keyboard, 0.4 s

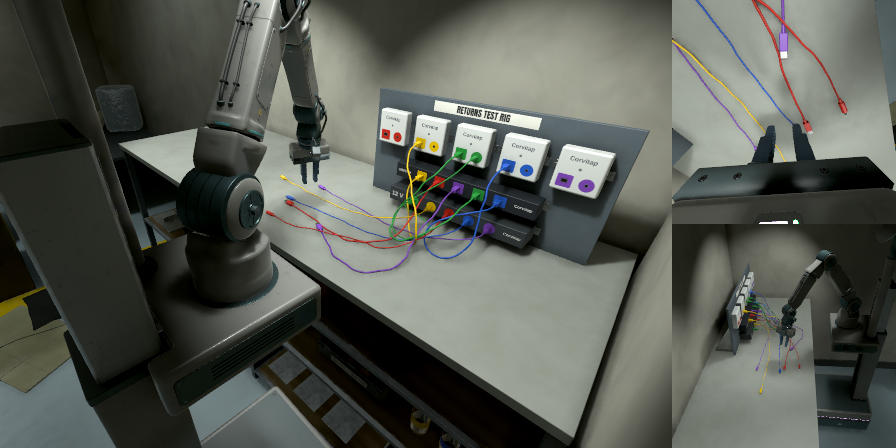R -75 428 1005, -2 98 20, -93 5 -35, 24. Base. Camera 551, 1 51 86, 100 -2 0

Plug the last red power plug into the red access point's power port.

> a90 f44 s17 i7 q19 j7
